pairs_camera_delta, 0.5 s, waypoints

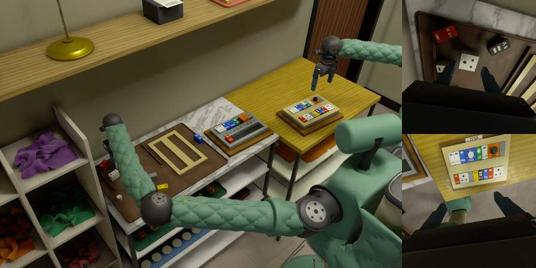R 594 -245 1812, 0 75 66, 81 -39 44, 110. L -374 109 1705, 0 74 67, 78 -42 46, 59. Base. Camera 2130, 0 -75 -67

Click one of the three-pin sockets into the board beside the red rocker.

L: position x=+0 y=+27 z=+21 rotation rx=-0.5 ry=-0.3 rz=+0.3 | base forward=+0 left=+0 turn_left=+0.0
